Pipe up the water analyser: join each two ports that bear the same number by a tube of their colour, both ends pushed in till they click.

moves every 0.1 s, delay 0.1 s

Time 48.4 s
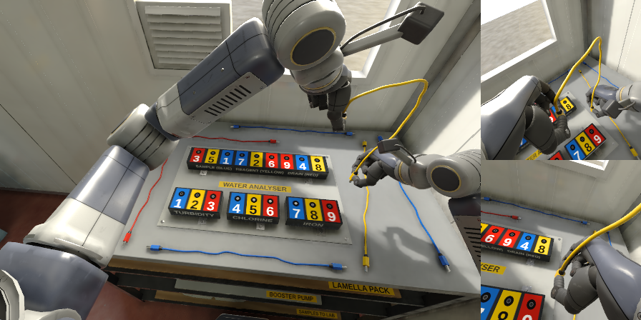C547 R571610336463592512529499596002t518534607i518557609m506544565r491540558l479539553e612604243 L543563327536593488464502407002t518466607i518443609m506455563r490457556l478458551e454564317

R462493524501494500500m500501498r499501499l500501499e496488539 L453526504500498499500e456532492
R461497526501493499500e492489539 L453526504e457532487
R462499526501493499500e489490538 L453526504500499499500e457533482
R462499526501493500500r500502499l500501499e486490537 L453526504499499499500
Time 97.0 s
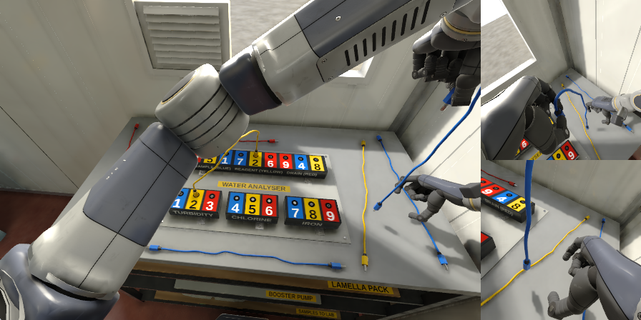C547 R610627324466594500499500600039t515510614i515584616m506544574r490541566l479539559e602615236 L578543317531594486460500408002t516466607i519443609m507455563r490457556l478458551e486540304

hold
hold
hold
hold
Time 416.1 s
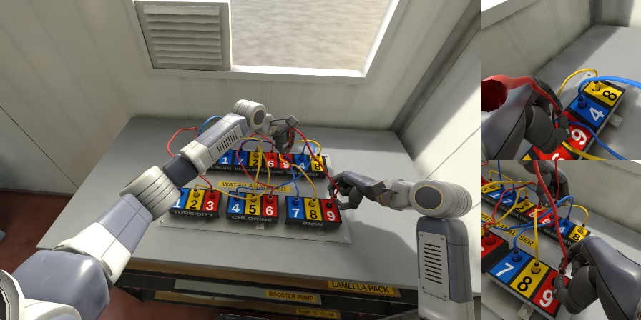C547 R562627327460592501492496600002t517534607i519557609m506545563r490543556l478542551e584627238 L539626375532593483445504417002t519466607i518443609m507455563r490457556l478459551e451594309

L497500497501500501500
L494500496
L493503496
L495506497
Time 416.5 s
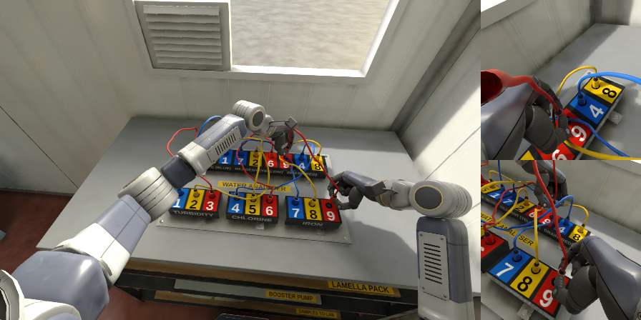C547 R562627327460592501492496600002t517534607i519557609m506545563r490543556l478542551e584627238 L538627374531594484445504417002t519466607i518443609m507455563r490457556l478459551e450595309

L498506498
L502505500
L506503502
L509501504
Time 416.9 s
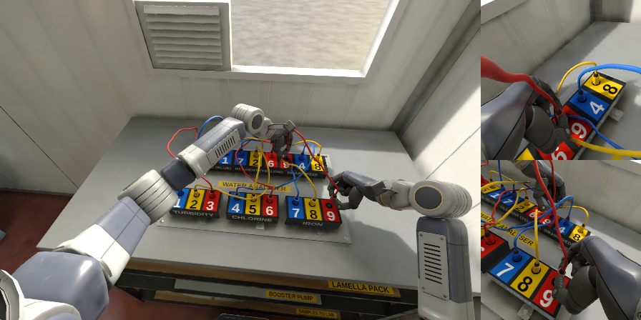C547 R562627327460592501492496600002t517534607i519557609m506545563r490543556l478542551e584627238 L538629374531594484445504417002t519466607i518443609m507455563r490457556l478458550e450596308

L511500505
L512499506
L512498506
L509498505
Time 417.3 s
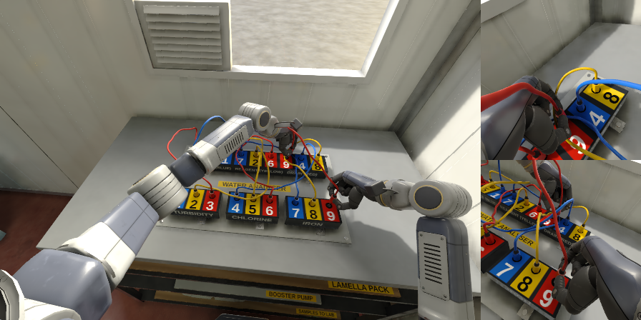C547 R562627327460592501492496600002t517534607i519557609m506545563r490543556l478542551e584627238 L543630377531594484445504417002t519466607i518443609m507455563r490457556l478458551e456593309

L505499502
L500499499
Rt504524484i506473475 L493498497
L488500494
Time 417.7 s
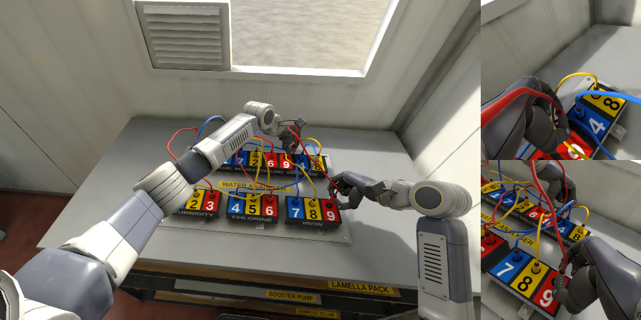C547 R562627327460592501492496600002t517534607i519557609m506545563r490543556l478542551e584627239 L545629378531594484445504417002t519466607i518443609m507455563r490457556l478458551e459591310

L486499492
L487498492
L491498494
L495499496
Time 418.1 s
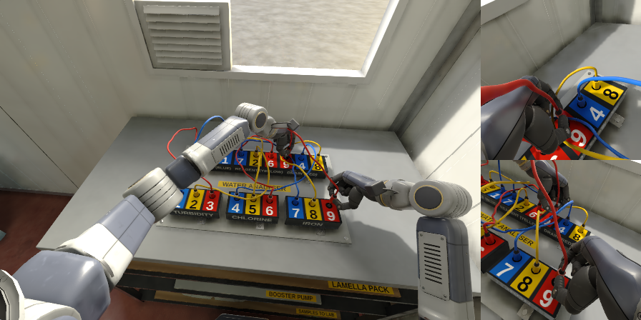C547 R562627327460592501492496600002t517534607i519557609m506545563r490543556l478542551e584627238 L540629375531594484445504417002t519466607i518443609m507455563r490457556l478458551e453595309

L497499498
hold
hold
L500500499
L502500499
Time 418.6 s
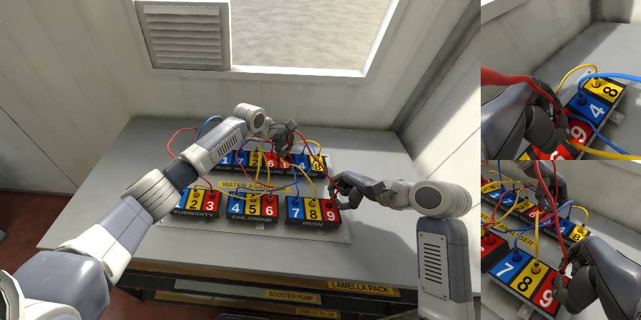C547 R562627327460592501492496600002t517534607i519557609m506545563r490543556l478542551e584627238 L539629375531594484445504417002t519466607i518443609m507455563r490457556l478458551e452596308

L505500501
L508500503
L511500505
L512499505
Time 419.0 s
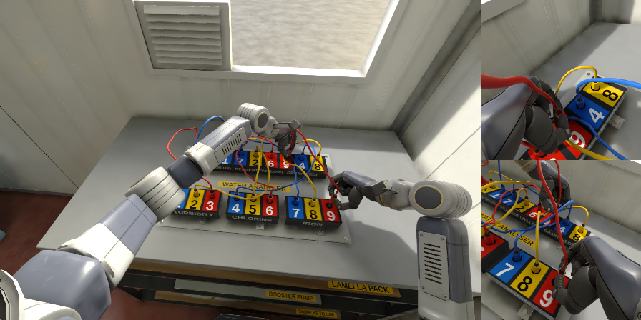C547 R562627327460592501492496600002t517534607i519557609m506545563r490543556l478542551e584627238 L542630376531594484445504417002t519466607i518443609m507455563r490457556l478458551e454594309

L512499505
L512500505
R499500500 L509501503
L505498501
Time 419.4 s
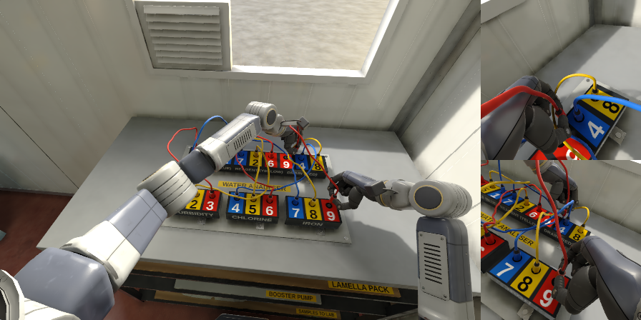C547 R562627327460592501492496600002t517534607i519557609m506545563r490543556l478542551e584627238 L547630378531594484445504417002t519466607i518443609m507455563r490457556l478458551e461590310

L501498500
L498499499
L493499497
L489499494
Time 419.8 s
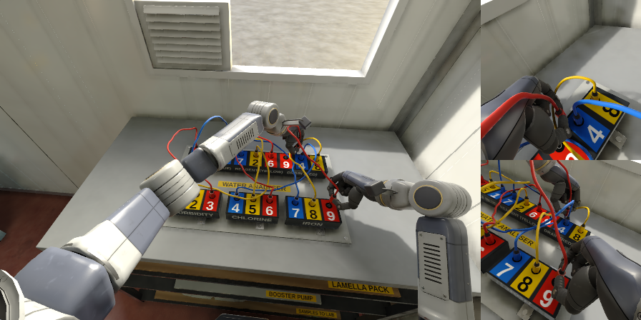C547 R562627327460592501492496600002t517534607i519557609m506545563r490543556l478542551e584627239 L548630379531594484445504417002t519466607i518443609m507455563r490457556l478458551e463589310

L485498492
L484498492e482506500
L485499492
L486498493
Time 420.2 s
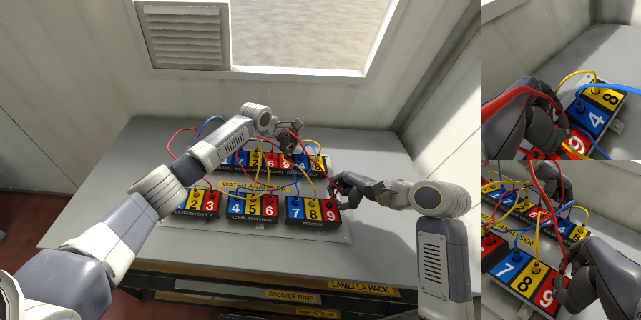C547 R562627327460592501492496600002t517534607i519557609m506545563r490543556l478542551e584627238 L543629376531594484445504417002t519466607i518443609m507455563r490457556l478458551e456593309

L490499495
L494499497
hold
hold
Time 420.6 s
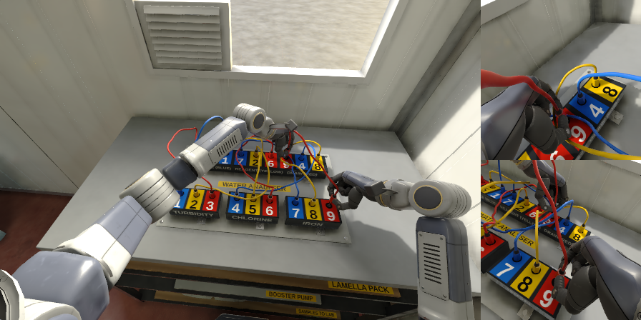C547 R562627327460592501492496600002t517534607i519557609m506545563r490543556l478542551e584627238 L539629374531594484445504417002t519466607i518443609m507455563r490457556l478458551e451595308

hold
hold
hold
R499500499t505525483i507473474
R499501499
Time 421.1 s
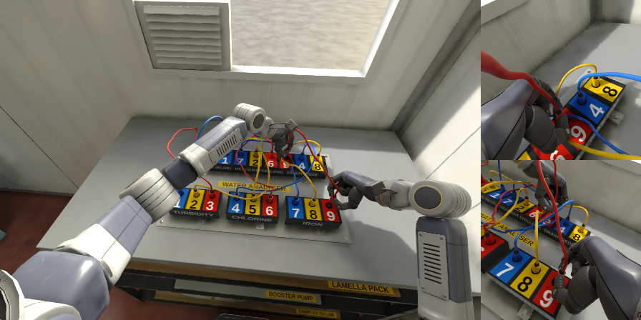C547 R562627327460592501492496600002t517534607i519557609m506545563r490543556l478542551e584627238 L539629374531594484445504417002t519466607i518443609m507455563r490457556l478458551e451595308

R499504499
R499505499501500499500
R499506499
R499506500500500499500
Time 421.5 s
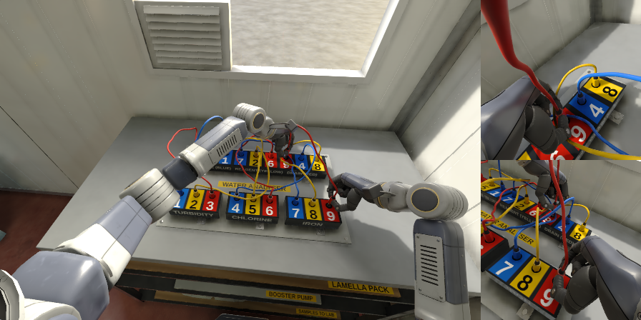C547 R562629327461592501492495600002t519534607i518557608m506545563r490543556l478542551e582628238 L539629374531594484445504417002t519466607i518443609m507455563r490457556l478458551e451595308

R499506500
R499507499
R499507499
R499507499t501526483i507474477
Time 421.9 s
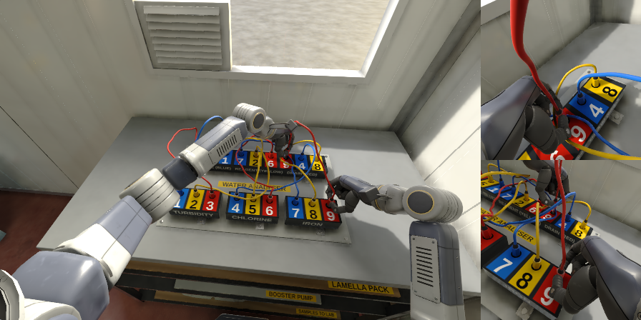C547 R562631327461592501492495600002t521533607i519556608m506545563r490543556l478542551e580629237 L539629374531594484445504417002t519466607i518443609m507455563r490457556l478458551e451595309

R499506499
hold
R498505499
hold
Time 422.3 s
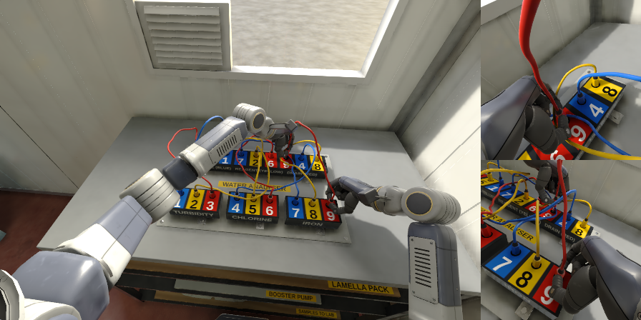C547 R562633328461592501492495600002t521533607i519557608m506545563r490543556l478542551e579629236 L539629375531594484445504417002t519466607i518443609m507455563r490457556l478458551e451595309

hold
R499503499t499514492i503485490
R499501499t500501500i500499500
Rt500499500i500501500
R499500499t500497500i499503500
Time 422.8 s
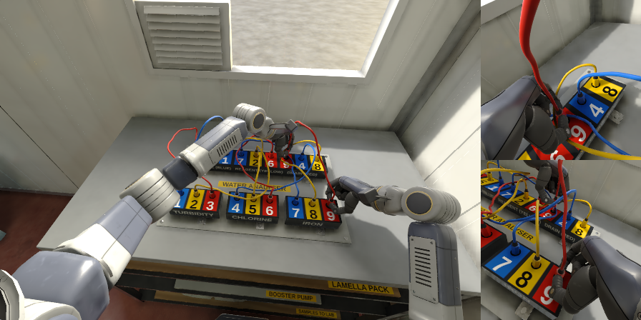C547 R562633328461592501492495600003t521533607i519556608m506545563r490543556l478542551e580629236 L539629375531594484445504417002t519466607i518443609m507455563r490457556l478458551e451595309

R499498499t500495501i499504500
R499494499499500499500t499495500i499506500m500499503r500499502l500499501
R499489499498500497500t498498499m500499507r501497503l500500503
R500487498498500497500t498501499m500498507r500499505l500499504
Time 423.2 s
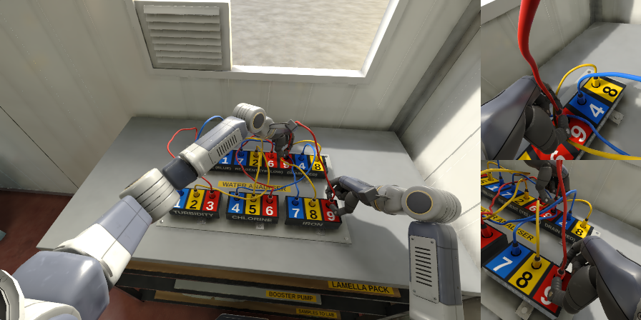C547 R562632327462592500492496600010t521528607i518561608m506545563r490543556l478542551e580629237 L539629374531594484445504417002t519466607i518443609m507455563r490457556l478458551e451595308

R500488498498500498500t498502499m500500507r500499503
R499491499m500500505r500501505l501498505
R499495499500500499500t499501500m500500502r500499505l501498503
R499499499500500499500m500500502r500499505l501499503
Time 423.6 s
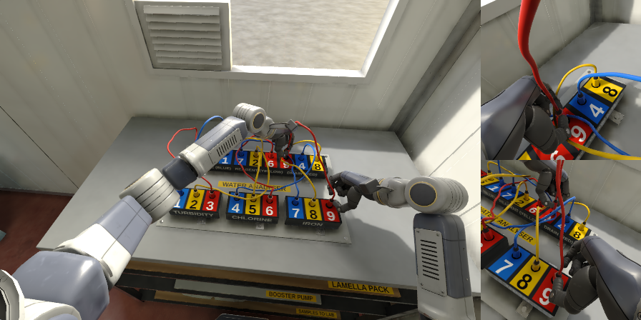C547 R562627327465594498492500600010t518529606i518564608m506543572r490541561l478540556e585626240 L539629374531594484445504417002t519466607i518443609m507455563r490457556l478458551e451595308

Rr500500502
Rr500500501l500500501
Rt500504500i501496500
Rt500505500i501495500
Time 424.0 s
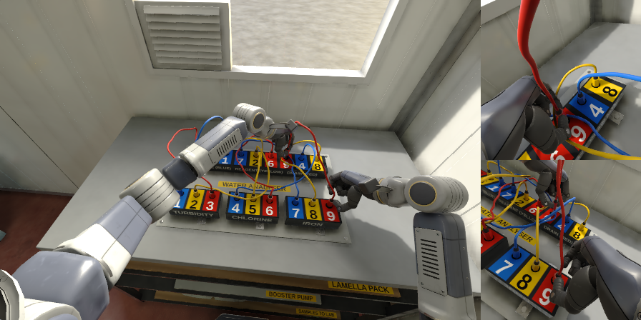C547 R562627327466594497492500600009t518530606i518564608m506543574r490540566l478539559e586626240 L539629374531594484445504417002t519466607i518443609m507455563r490457556l478458551e451595308

hold
Ri500495500
Ri500495500
Rt499501500i500495500
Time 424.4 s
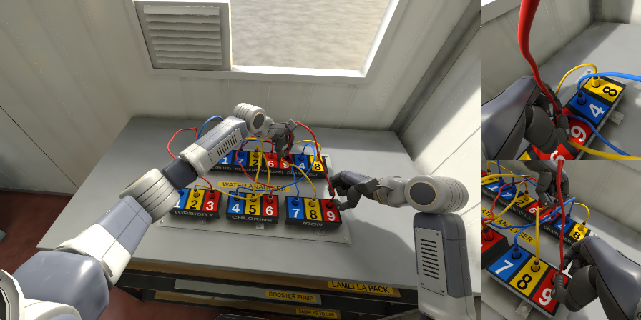C547 R562627327466594497492500600002t518534606i518559608m506543574r490540566l478539559e586626240 L539629374531594484445504417002t519466607i518443609m507455563r490457556l478458551e451595308

Rt500502500i501495500
Rt500503500i501495500
Rt500504500i501495499
Ri500500499
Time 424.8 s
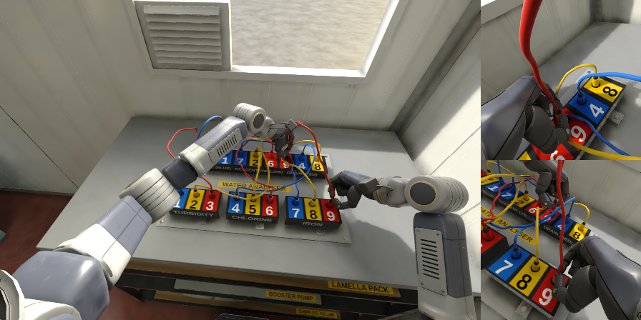C547 R562627327466594498492500600000t518536607i519553609m506543574r490540566l478539559e586626240 L539629374531594484445504417002t519466607i518443609m507455563r490457556l478458551e451595308

Rt500500499i500499499
Rt501511493i502489492m500500499r500500499l501500499
R499499499t503520486i505479485m500500497r500500497l501501497
Rt504527479i506474477
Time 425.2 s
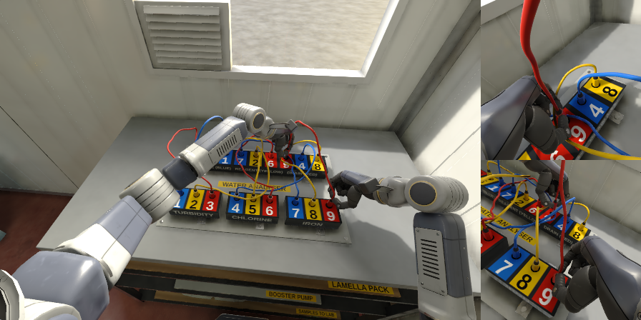C547 R562627327466594497492500600000t518537607i519554608m506543574r490540565l479539559e586626240 L539629374531594484445504417002t519466607i518443609m507455563r490457556l478458551e451595308

Rm500500497r500500497
Rt504526479m500500497r500500497l500500498
Rt504526480m500500497l500500498
R499501499i506475478m500500497r500500497l500501498e503498499
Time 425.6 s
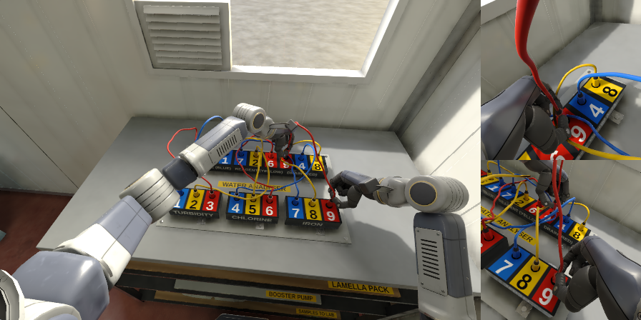C547 R562627327466594497492500600000t518539606i519552608m506544570r490540561l479540555e586626240 L539629374531594484445504417002t519466607i518443609m507455563r490457556l478458551e451595308

R499503499m500500497r500500497l500501498
R499506499m500500497l500501498
R499509500m500500497r500501497l500501498
R497511500m500500497l500501498
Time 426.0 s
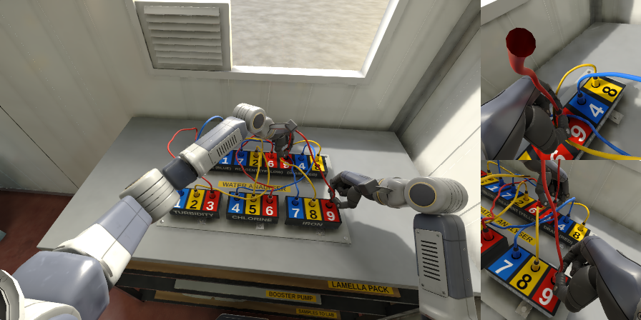C547 R562628327466594498492499600000t518539606i519552608m507544566r490540558l478541553e586626240 L539629375531594484445504417002t519466607i518443609m507455563r490457556l478458551e451595309

R496513500m500501498
R497514500i506475479r499501499
R498514501m500501499
R498511501i506475480r500502499
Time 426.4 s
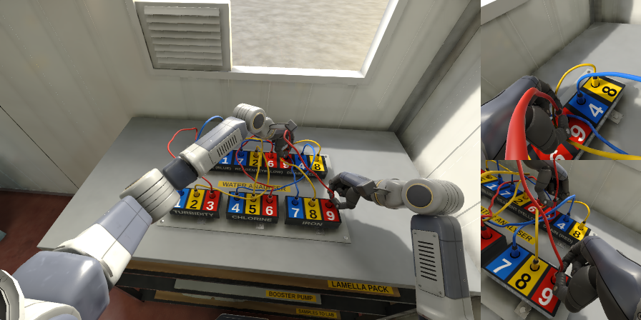C547 R562629328466594499492498600000t518539605i519552607m507544563r490542556l478542551e585627240 L539629375531594484445504417002t519466607i518443609m507455563r490457556l478458551e451595309

R499511500t504526482
R500511499
R499511497
R497511496 L500500500
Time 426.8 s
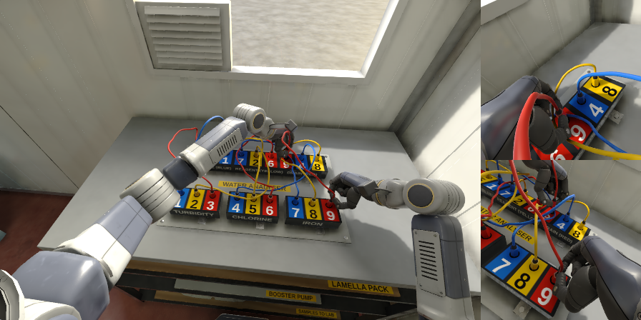C547 R563629328466594499492498600000t518539604i519552606m507545563r490543556l478542551e585627240 L539629375531594484445504417002t519466607i518443609m507455563r490457556l478458551e452595309

R496511497
hold
R497511499
R497511500
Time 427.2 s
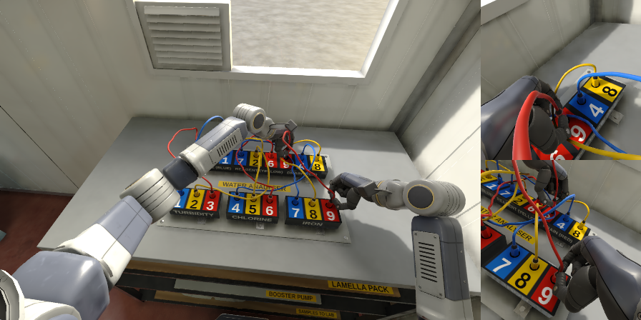C547 R563629328466594499492498600000t518539604i519552606m507545563r490543556l478542551e585627239 L539629375531594484445504417002t519466607i518443609m507455563r490457556l478458551e451595309

hold
hold
hold
R498502500
R499496500
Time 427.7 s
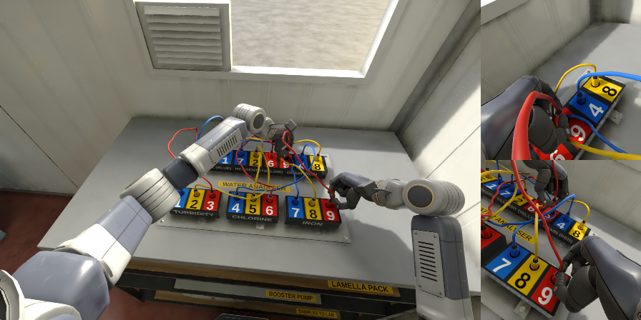C547 R563629328466594499492498600000t518539604i519552606m507545563r490543556l478542551e585627240 L539629375531594484445504417002t519466607i518443609m507455563r490457556l478458551e451595309

R499495500t504526481
Ri506475478
R499499498t505527479
R500502499i507475477
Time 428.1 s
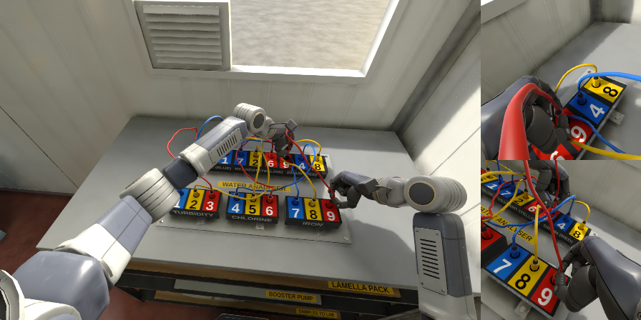C547 R562628327466594497492500600000t517539606i519552608m507545563r490543556l478542551e586626240 L539629374531594484445504417002t519466607i518443609m507455563r490457556l478458551e451595308

hold
R499502499
hold
hold
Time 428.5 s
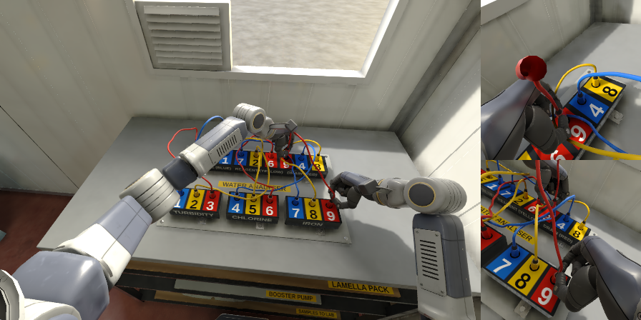C547 R563629327466594498492499600000t517539606i519552608m507545563r490543556l478542551e585626240 L539629375531594484445504417002t519466607i518443609m507455563r490457556l478458551e451595309

hold
hold
hold
R500502500t504524482i506477480m500500501r499500501
R501502500t502512492i503490491m500501503r500498504l501498502
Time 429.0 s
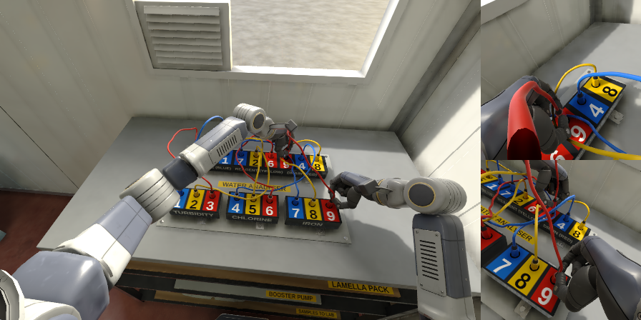C547 R563629327466594498492499600000t517539606i519552608m507545563r490543556l478542551e585626240 L539629375531594484445504417002t519466607i518443609m507455563r490457556l478458551e451595309

R503501500t500493499i499510498m500497506r500497508l501498507
R504500499t499485500i498519500m500499510r500499505l500498505
R505496500t499482501i498521500r500500503l500499503
R505493499i498513501r500500502l500500502
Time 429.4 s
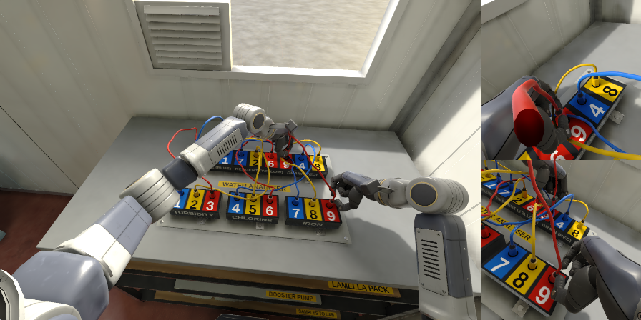C547 R564629327466594498492500600009t517530606i518565607m507543571r490541562l478539557e586626240 L539629374531594484445504417002t519466607i518443609m507455563r490457556l478458551e451595308

R510489499t500495500i500503500m500500502
R517485500i500499500r500500502
R522484501501499501500t500501500r500500502l500500502
R522485503503497503500
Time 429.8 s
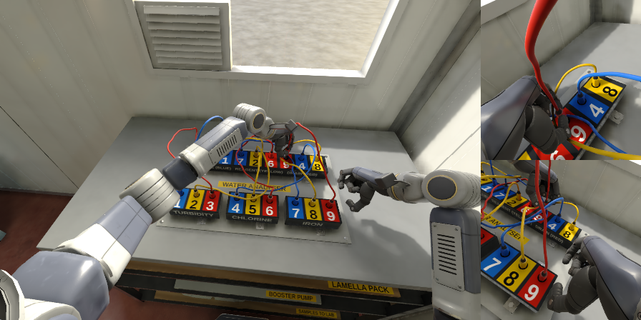C547 R570623328466594498492499600021t517522606i517572607m507543574r490541564l478539558e590624241 L539629374531594484445504417002t519466607i518443609m507455563r490457556l478458551e451595308

R517489505506495505500
R510494508509494507500l501500500
R501498510511492509500e497502498
R493501511512491510500
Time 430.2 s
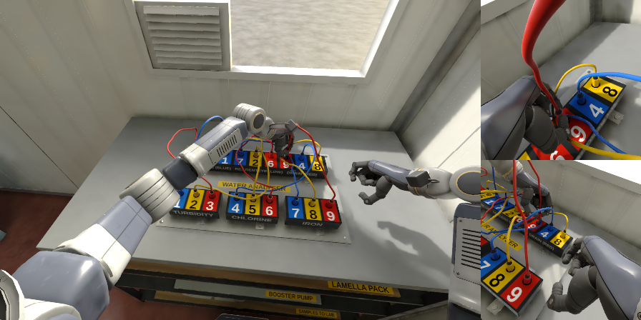C547 R576620331457590504484488598020t517522606i517572607m507543574r490541566l479539560e593622242 L539629374531594484445504417002t519466607i518443609m507455563r490457556l478458551e451595308

R490503512512491510500
R490503512512490511500
R490502512513490511500
R491502513513491511500
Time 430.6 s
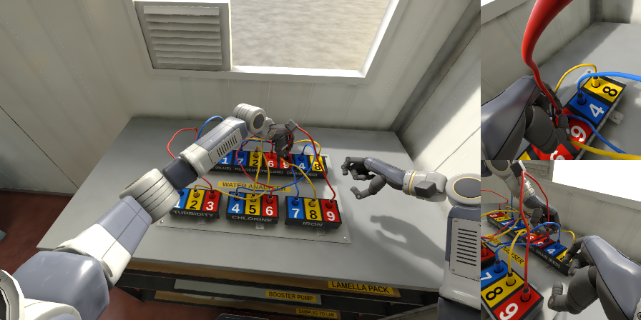C547 R572620337442580512473467591020t517522606i517572607m507543574r490541566l479539559e590623243 L539629374531594484445504417002t519466607i518443609m507455563r490457556l478458551e451595308

R490502513512490510500
R490502513512490510500
R490502513513491510500
R489503512512491510500
